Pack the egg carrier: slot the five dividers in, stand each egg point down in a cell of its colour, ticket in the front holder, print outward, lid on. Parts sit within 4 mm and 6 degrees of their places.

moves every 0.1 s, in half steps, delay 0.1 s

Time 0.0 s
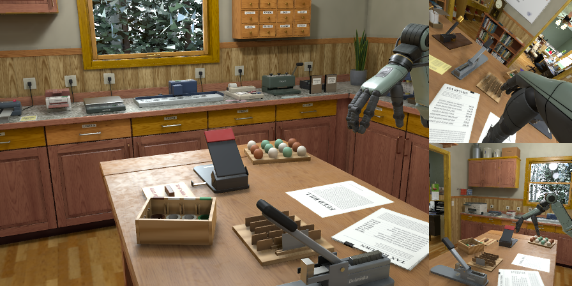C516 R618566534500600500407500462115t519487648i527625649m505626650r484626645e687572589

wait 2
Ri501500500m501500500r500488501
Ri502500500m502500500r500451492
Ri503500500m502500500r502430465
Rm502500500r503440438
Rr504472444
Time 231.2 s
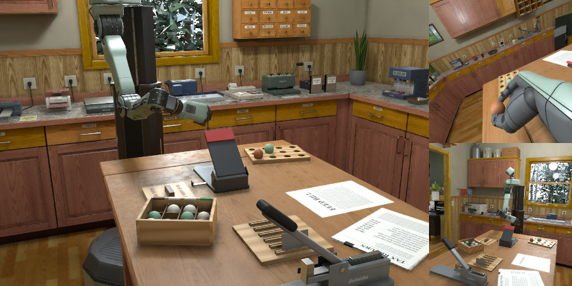C516 R484593682514556582598504480017t519532648i520581650m508554576r486551568e404584710

R496498498 B561496439
B561496440
B560496441
B558497445
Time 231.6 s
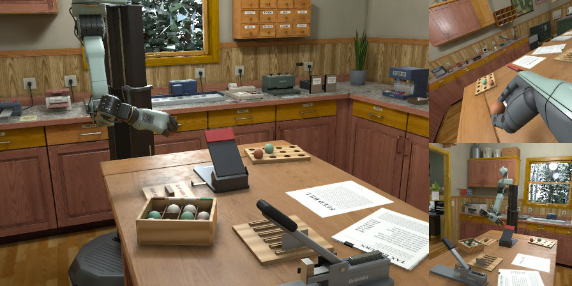C516 R452593641529556578593504463017t519532648i520581650m508554576r486551568e379584684

R499500503 B555497449
Rt503518496 B550497452
B543498458
R502498503 B536498466
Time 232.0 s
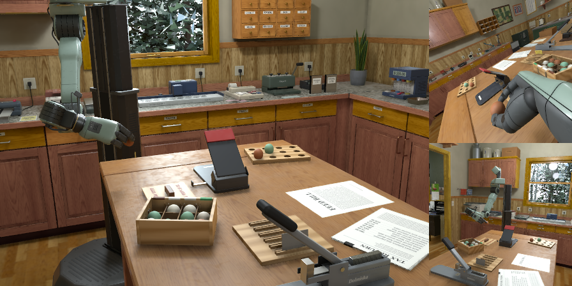C516 R418594610542556572585503448017t519532648i520581650m508554576r486551568e353584665

B529498473
B522499481
B513499491
R505500504
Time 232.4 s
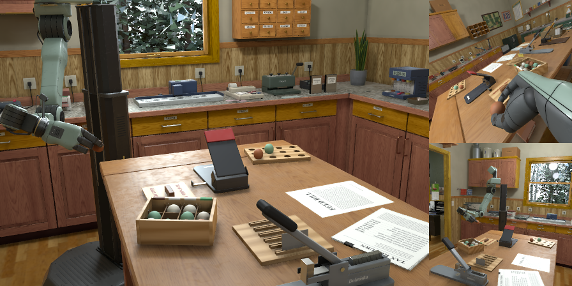C516 R397593595548555568580503441017t520531648i520581650m508554576r486551568e337584656

B503499502
B507499506
B512499512
B517499517
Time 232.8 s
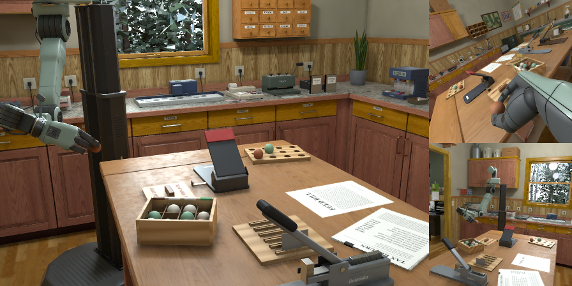C516 R397593595548556568580503441017t520531648i520581650m508554576r486551568e336584654

B522500522
B526500527
R503500501 B530500531
B534501535
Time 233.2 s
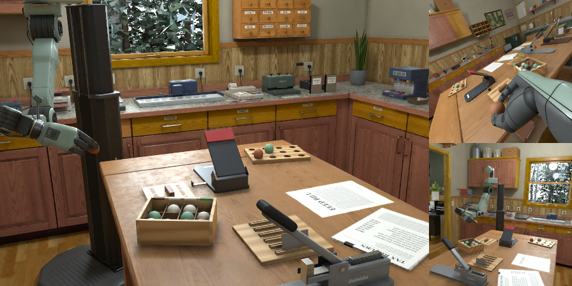C516 R397593590543556571584503446017t520531648i520581650m508554576r486551568e332584645

R499500498 B539501540
R499500498 B543501542
B546502545
R500500500 B549502550
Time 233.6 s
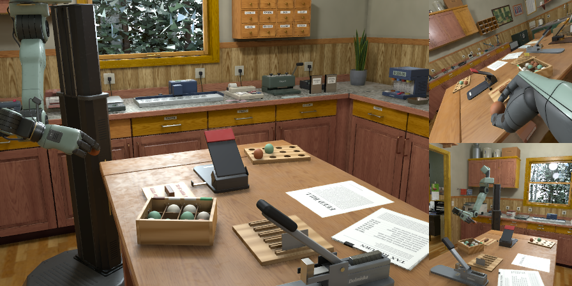C516 R399593585536556575589503454017t520531648i520581650m508554576r486551568e329584634

B552503551
B555503553
B558503554
B560504556
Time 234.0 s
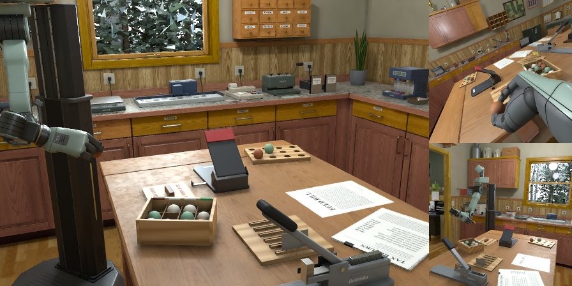C516 R404593577523556580595503470017t520531648i520581650m508554576r486551568e327584611

B562504558
B563504558
B565504558
B566505559
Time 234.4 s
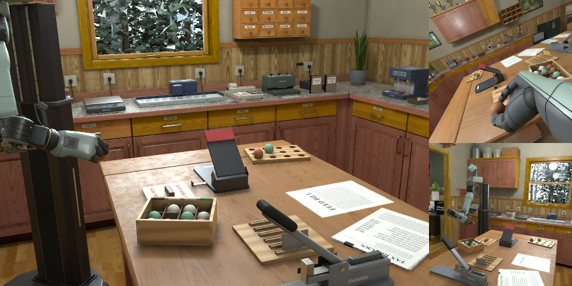C516 R409593570511556582599503485017t520531648i520581650m508554576r486551568e328584595

B566505559
B566505558
B566504556
R501500502 B566504556
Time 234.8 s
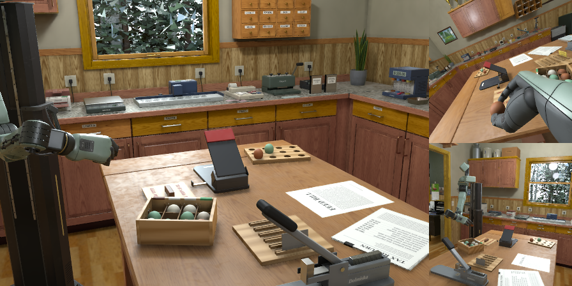C516 R417593563495556583600503504017t520531648i520581650m508554576r486551568e333584572

B565504557
B564504557
B563504555
B561504554
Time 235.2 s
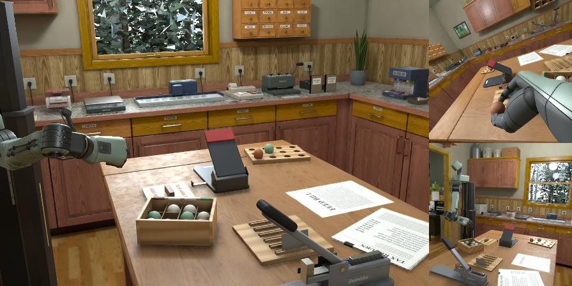C516 R426593557480556581598503521017t520531648i520581650m508554576r486551568e341584551

B559504552
B557504549
B554503546
B551503543
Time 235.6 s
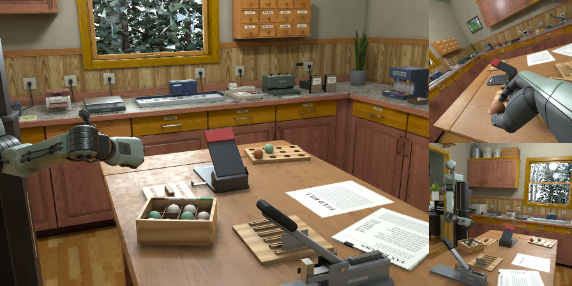C516 R435593553467556576593503538017t520531648i520581650m508554576r486551568e352584533

B547503541
B544503538
B541502533
R500500500 B537502528
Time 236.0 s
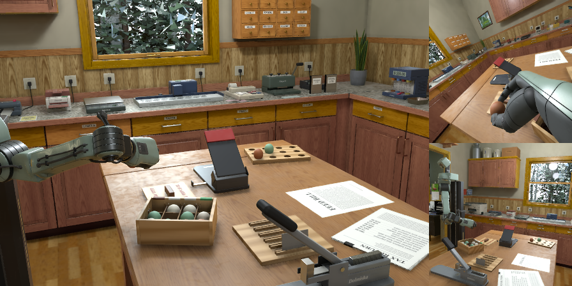C516 R443593552457556571586503550017t520531648i520581650m508554576r486551568e363584520

B533502525
B528501521
B524501516
R499498498 B520501513
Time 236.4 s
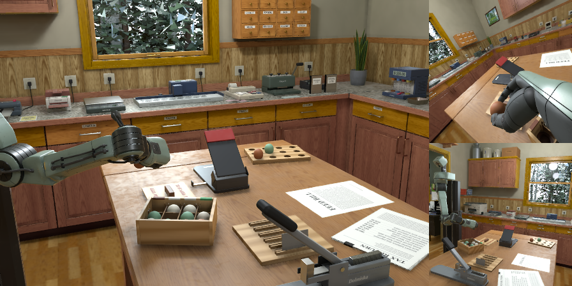C516 R448594551450556567581503558017t520531648i520581650m508554576r486551568e372584512

B515501510
B510501506
B506501504
hold
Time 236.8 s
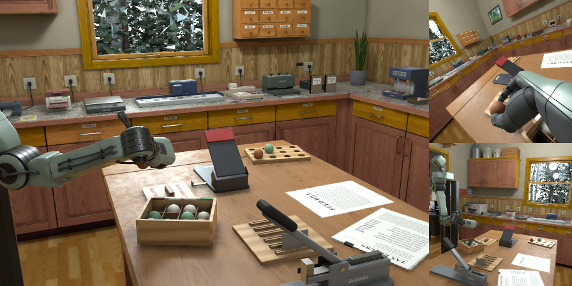C516 R451593549448556565579503561017t520531648i520581650m508554576r486551568e376584508

hold
hold
hold
R500500500
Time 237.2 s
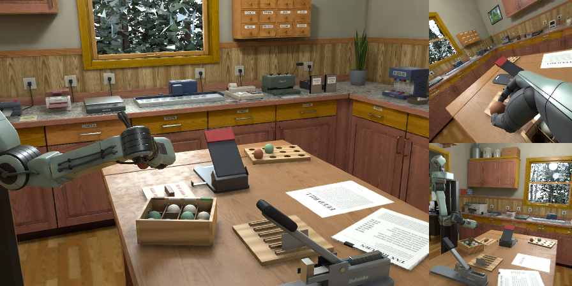C516 R451593549448556565579503561017t520531648i520581650m508554576r486551568e377584507

hold
hold
hold
hold
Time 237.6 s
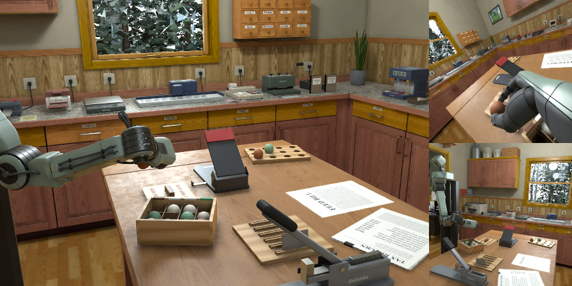C516 R451593549448556565579503561017t520531648i520581650m508554576r486551568e377584508

hold
R516502474 B500500500
R534506447500498500500
R544516433
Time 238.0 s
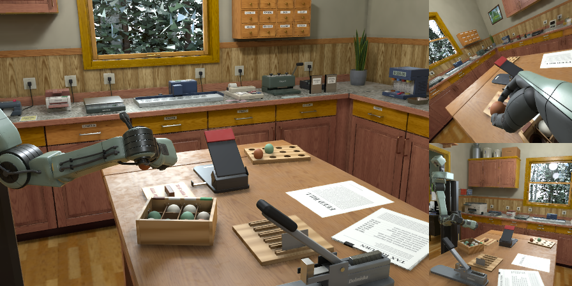C516 R454594546448556564579503561017t520531648i520581650m508554576r486551568e378583507

R544528433
R535544445499498498500
R524554461
R512552479
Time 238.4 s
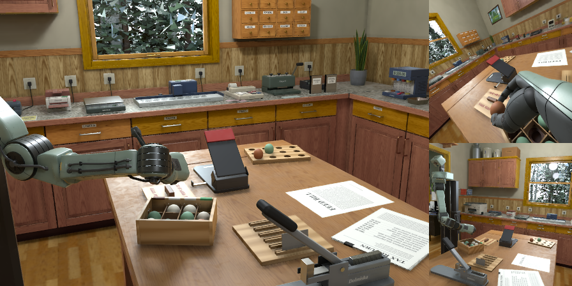C516 R462601533446555564578503563017t520531648i520581650m508554576r486551568e388574499

R504540492
R502522499
hold
hold
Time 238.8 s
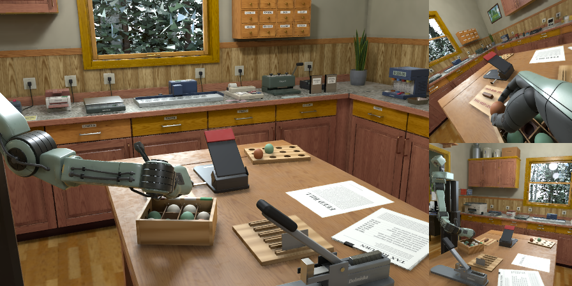C516 R463609531446556564578503563017t520531648i520581650m508554576r486551568e390572498

hold
R501522497
R501544497
R499550498
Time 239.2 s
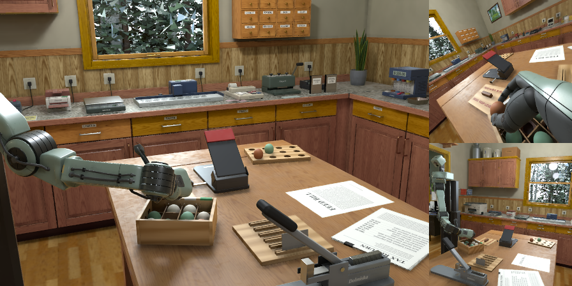C516 R463612531447556563578503563017t520531648i520581650m508554576r486551568e390571498

R500544500
R500536500
R500524500t502514497i502486497
R499512498t500505499i500495499
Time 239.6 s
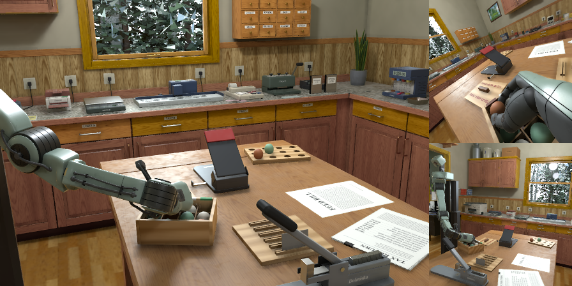C516 R463621531446556564578503563017t520531648i520581650m508554576r486551568e393569497

R499504498t500499500i500500499
Ri500500499
Rt500499500i501500500
R498500501t500498500i500500501
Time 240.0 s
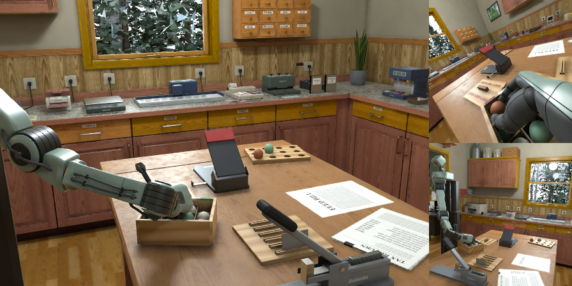C516 R463622530447556563578503563019t520531648i520584649m508554576r486551568e393568497

R498498501t500497500i500501500
R500486500
R500476500t501496500
R500482500i500499500
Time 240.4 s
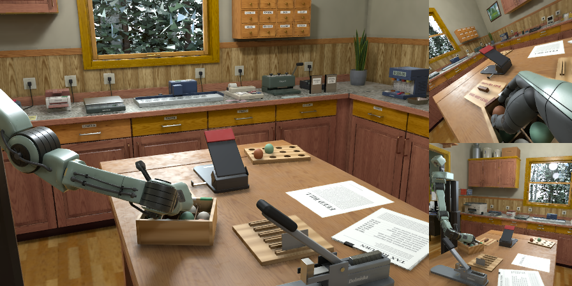C516 R464620530447556563578503563021t519529648i520585650m508554576r486551568e393569497

hold
R500498500m500499504r500499503
hold
Ri500501500m500499506r500498505
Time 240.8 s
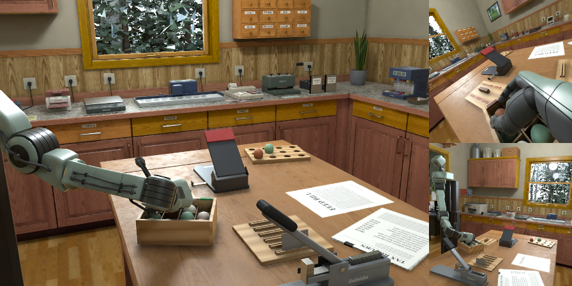C516 R463618530447556563578503563022t520527648i520584650m508553579r486550570e392570497

R500498500t499498500i499503500m500499507r500499506
R499484498496506498500m500500507r500499506
R499468498495510496500m500500506r500499505
R496462501494512495500i500501500m500500503r500499504
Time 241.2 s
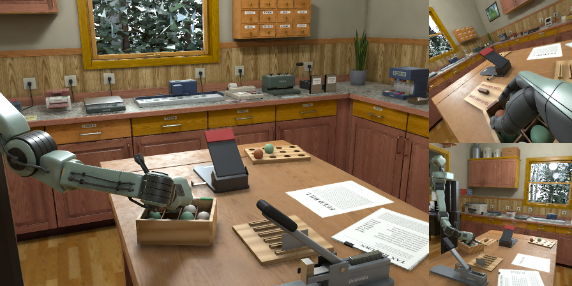C516 R464616530449558564580504560025t519525648i519587650m508552586r486549576e390571497

R496460501492514496500m500500502
R496460501489518495500
R497460499488522493500m500500501
R498462501489522491500
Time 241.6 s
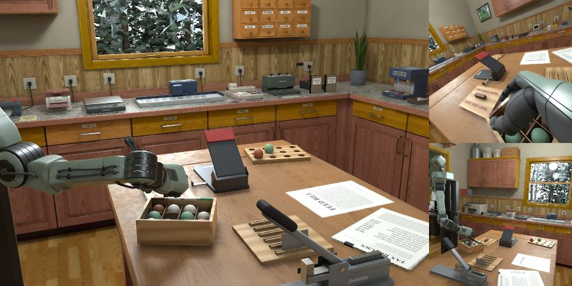C516 R463608530460565565587504550026t519525648i520588650m508552589r486548579e381580500

R497458502487524492500
R498452501483528492500
R499446503481532494500
R501440504478534493500
